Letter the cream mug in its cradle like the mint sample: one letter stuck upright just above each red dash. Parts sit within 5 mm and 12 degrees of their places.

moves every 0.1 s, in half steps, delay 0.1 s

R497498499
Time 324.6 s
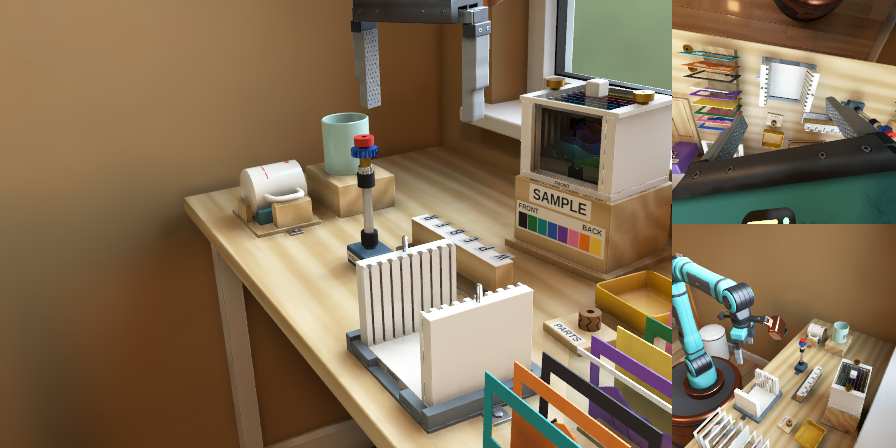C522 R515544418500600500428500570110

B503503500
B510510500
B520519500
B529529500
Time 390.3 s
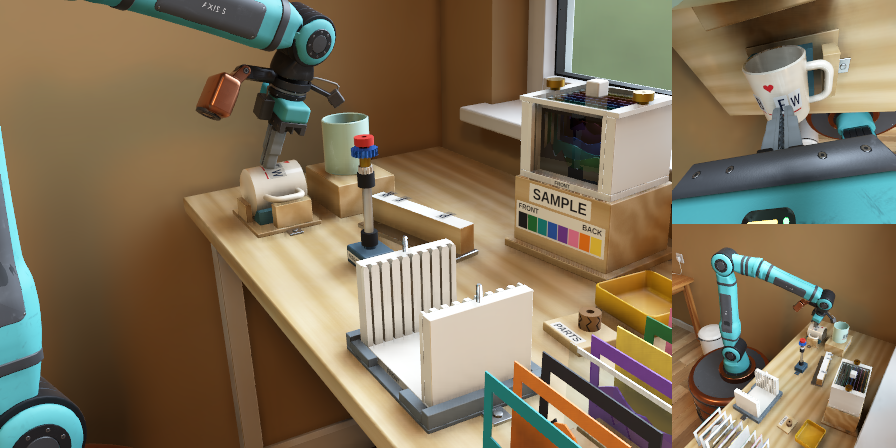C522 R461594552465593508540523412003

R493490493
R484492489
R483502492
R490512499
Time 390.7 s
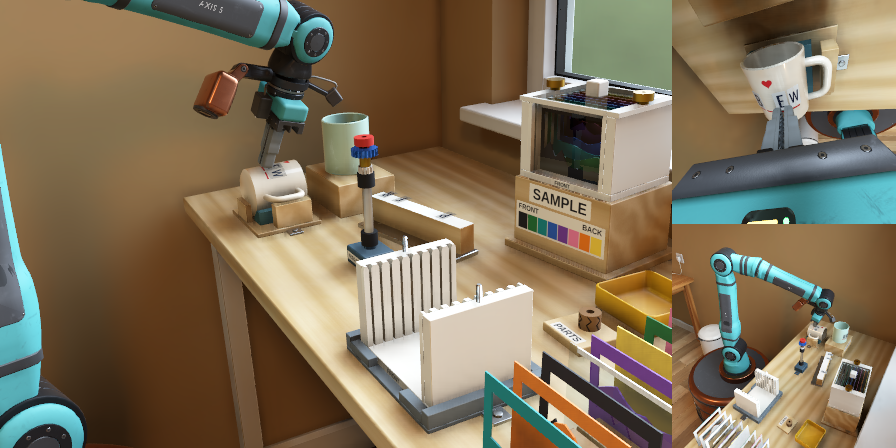C522 R460593551465593508540523411003

hold
R498506501
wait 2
R499498498
R501490497
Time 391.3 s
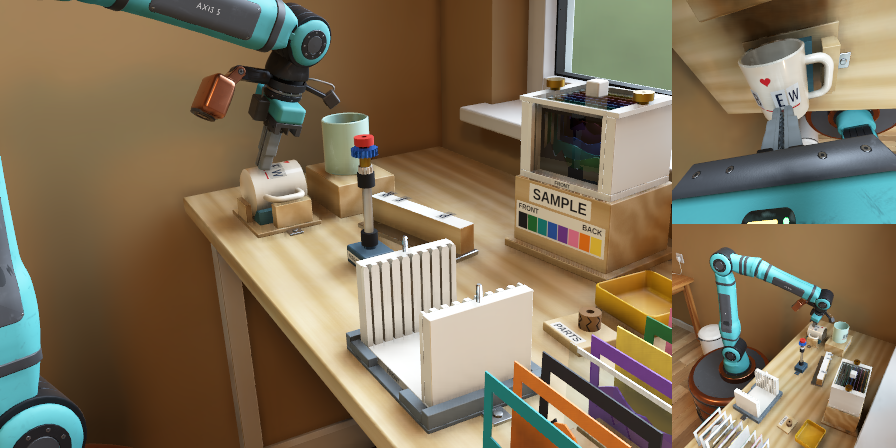C522 R460594551465593508540523411003

R507476496499502498500
R516462492497508499521
R530458488489528498500
R545464485483548496500
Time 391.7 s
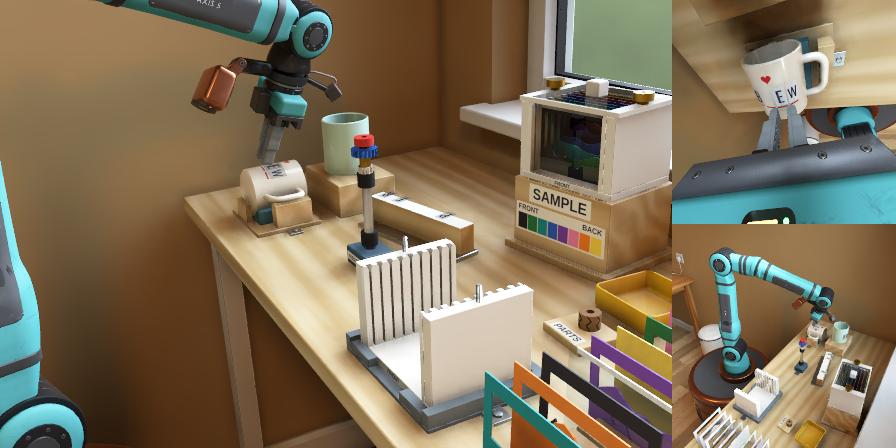C522 R461590550466594508538522410022

R554472484477570493500
R559478484474584493500
R558484487474592493500
R558490487476594492500
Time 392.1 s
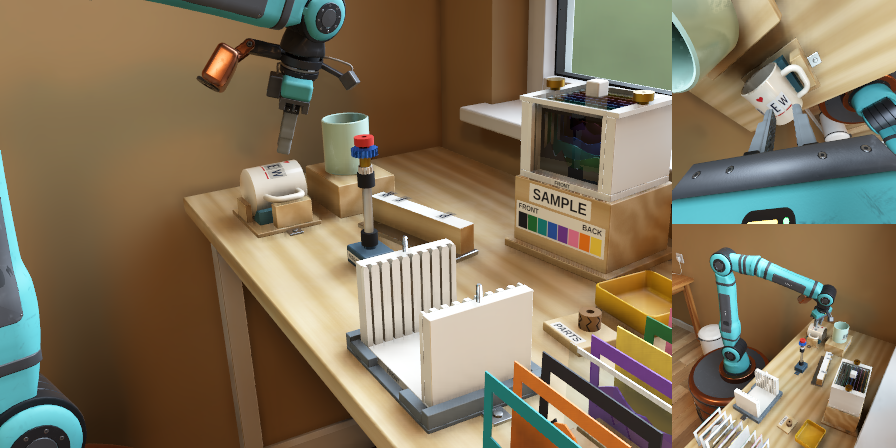C522 R471585548472596508498508400024

R556494488479594492500
R555496486479596492500
R554496487481596493500
R555498489483596492500
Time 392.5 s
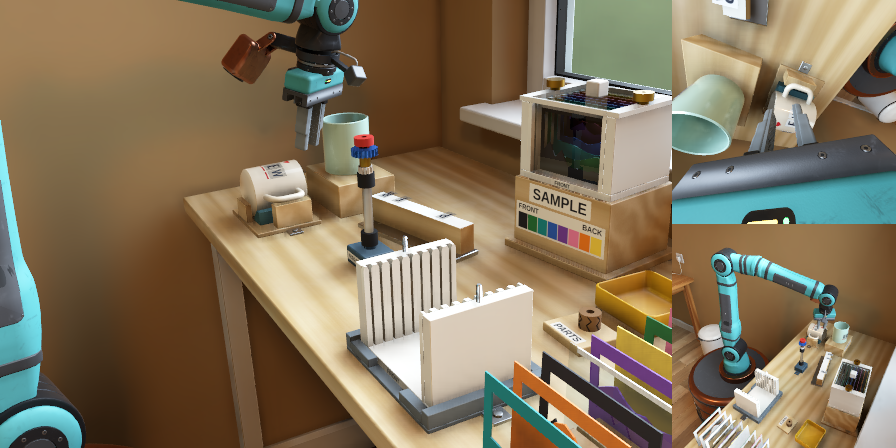C522 R481584545481598508444496418024

R555502489487596491500
R555504489490596492500
R555506489492596491500
R555508489493596493500
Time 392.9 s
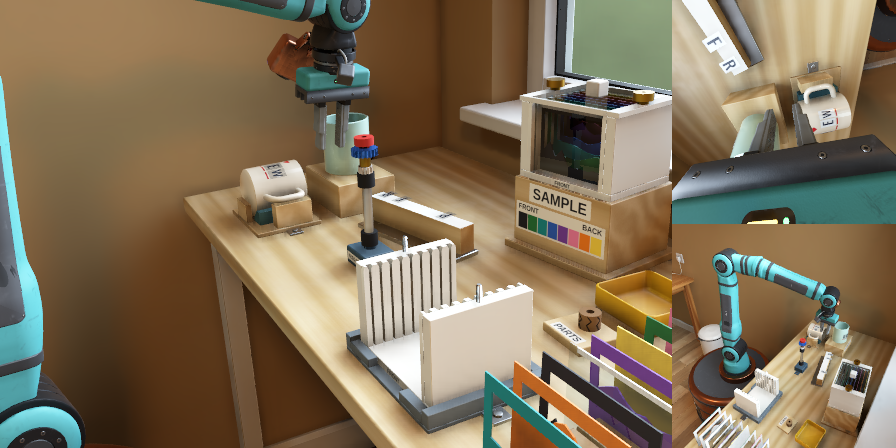C522 R491585544490599508407494463024

R553510490495598492500
R555512489497598492500
R555514489501598490500
R557520489502596492500
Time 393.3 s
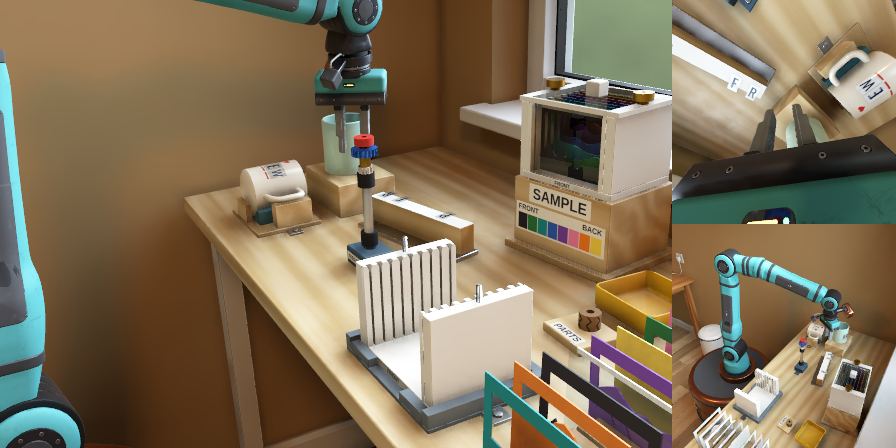C522 R500587542499600508402497522024

R558528491504594491500
R558536491505588492500
R553544490505570492500
R542550492504548495500
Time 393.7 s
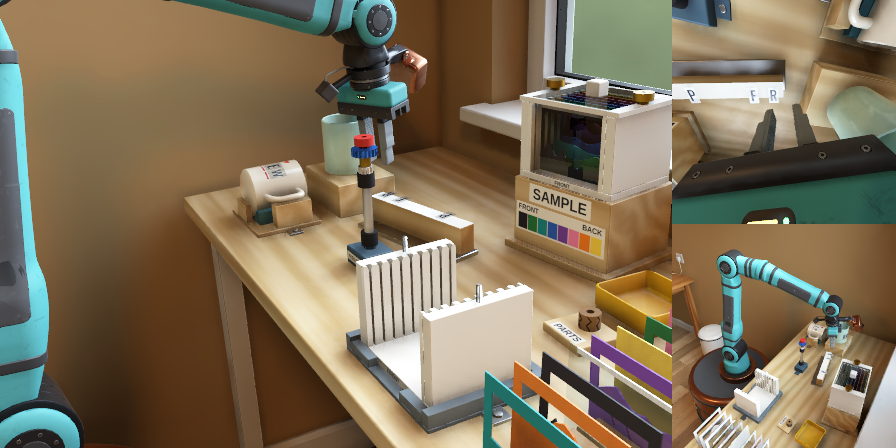C522 R511593541508599508429500570024

R526544496502524496500
R513532499
hold
hold
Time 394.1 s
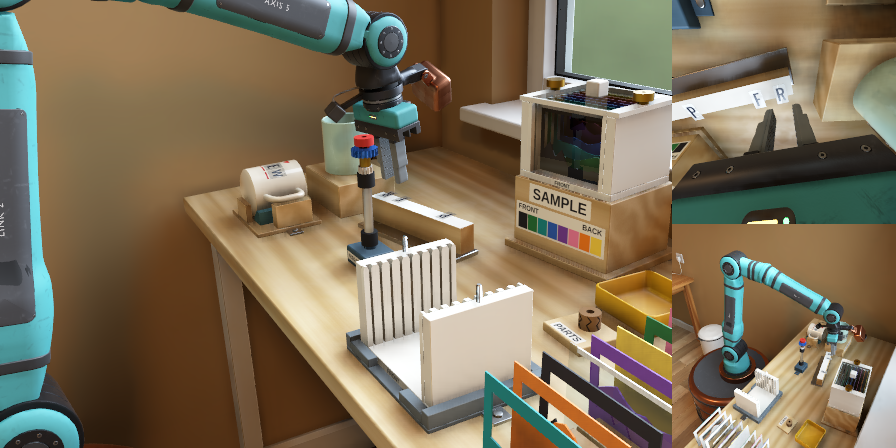C522 R516600540511599508441500581024

hold
R497498499
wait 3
R497506499
R497512499
R497520499
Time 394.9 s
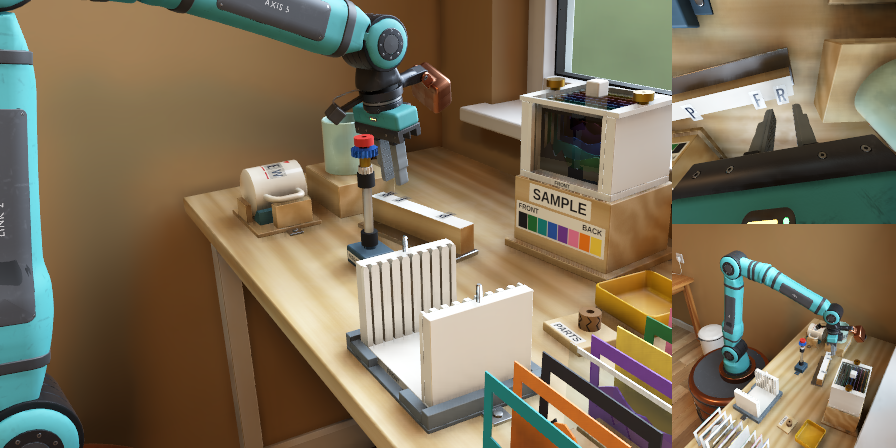C522 R516601540511599508441500580024

R497520499
R497518499
R498512501
hold
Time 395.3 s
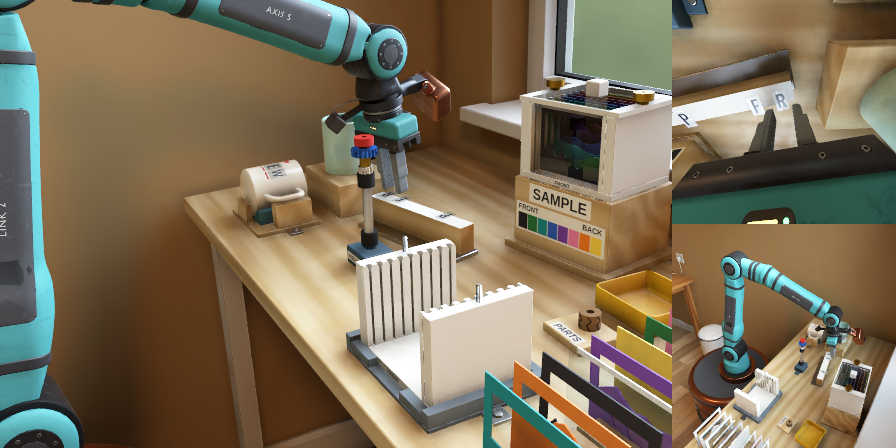C522 R516605540511599508441500580024

R497500499500500500496
hold
R497496499500500500493
hold
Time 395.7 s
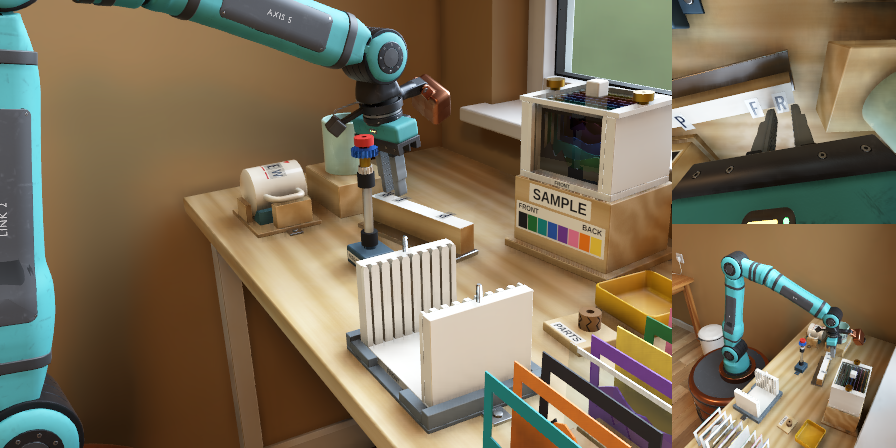C522 R516606540511599508441500580020

hold
hold
R499494498500500500496
R499486498500500500505
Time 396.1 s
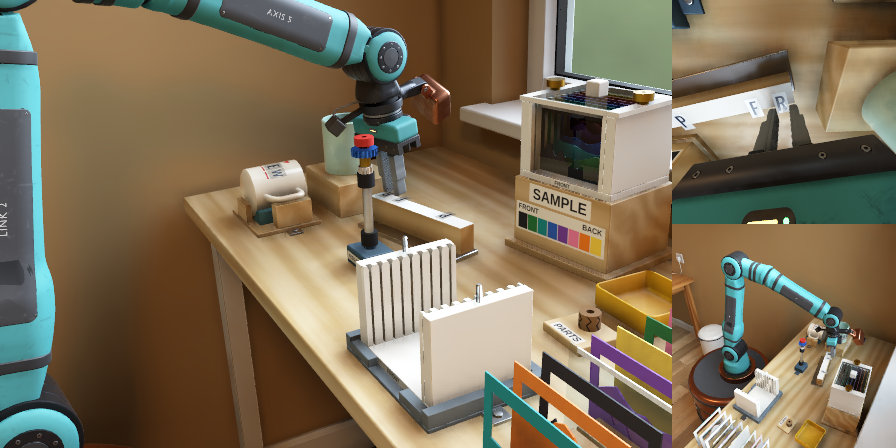C522 R516605540511599508441500580016

R494472499
R487456501
R465438508498490501500
R443428515496476500500
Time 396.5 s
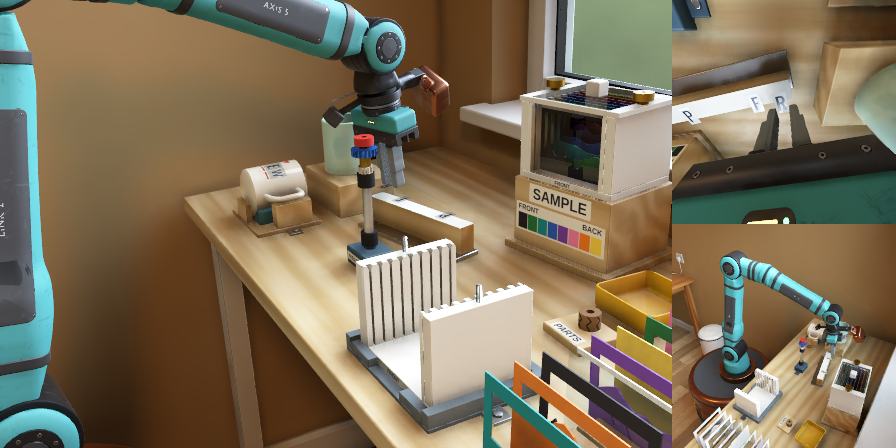C522 R515601540511599508441500580016

R421430522489452502500
R410440527484432505500
R407454529482416509500
R408466528481408512500
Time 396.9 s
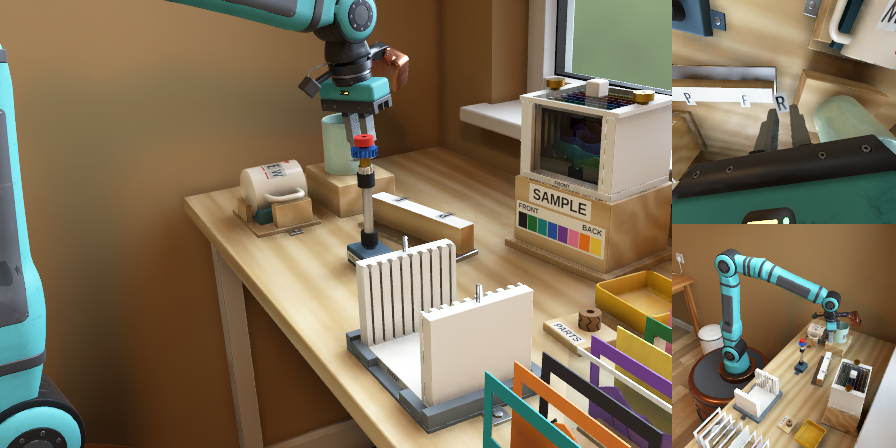C522 R501589544508600504419504559016

R414476524483406514500
R417482522484406515500
R421486522486406516500
R423490521489404519500
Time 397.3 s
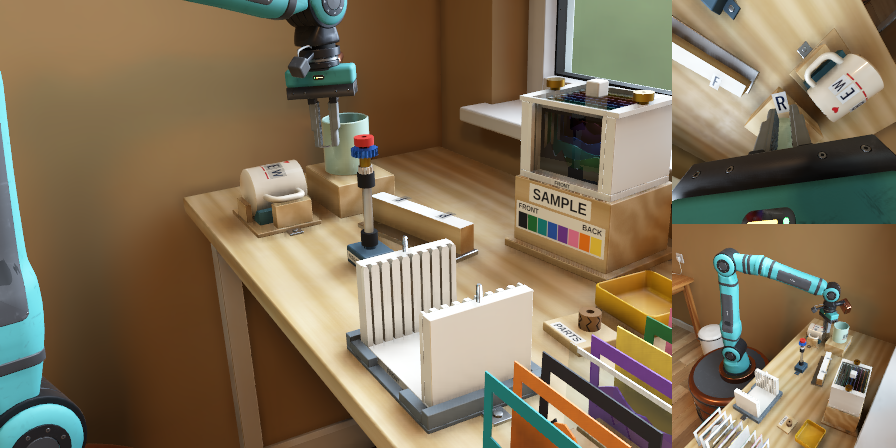C522 R487585548501600496400501506016

R429492519490404521500
R433496517489404524500
R435500518493404526500
R439504515494404528500
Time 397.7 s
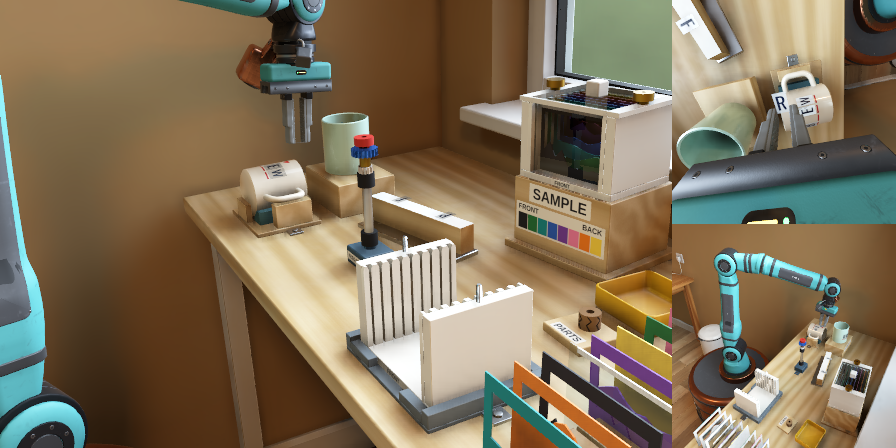C522 R474584552494599487414488451016

R443506515496406531500
R446510513496406531500
R453512511498406534500
R459516510501406535500
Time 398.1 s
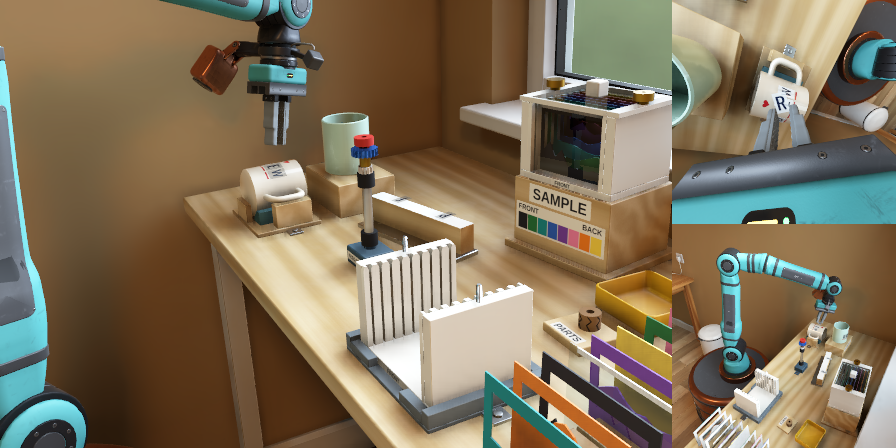C522 R465586555487597479458475413016

R467518507502410537500
R472522504504416536500
R479522501504428533500
R487520499503442527500
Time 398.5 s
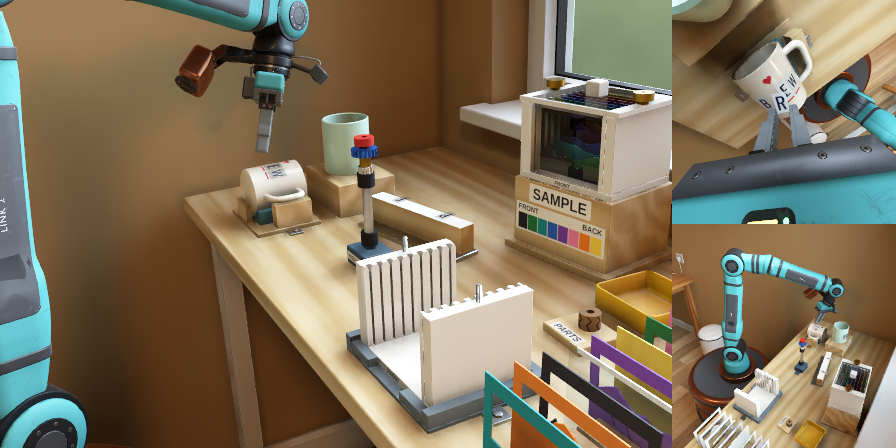C522 R459589556479593471515474405016

R494512499503460519500
R497506499502476511500
R499502498
R499500498501496502500
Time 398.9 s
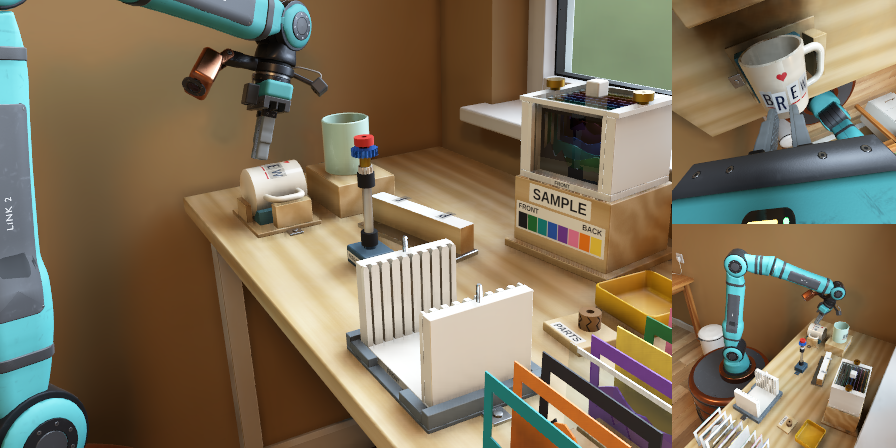C522 R458592556476591467539478411016

hold
hold
hold
R500502496
R501506494503500501500
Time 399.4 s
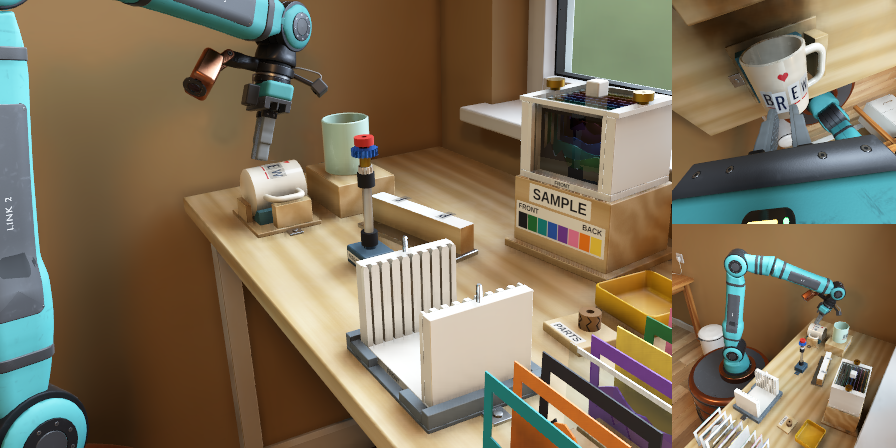C522 R458592556476591467540479411016

R503508493
R501506494
R500504496
hold
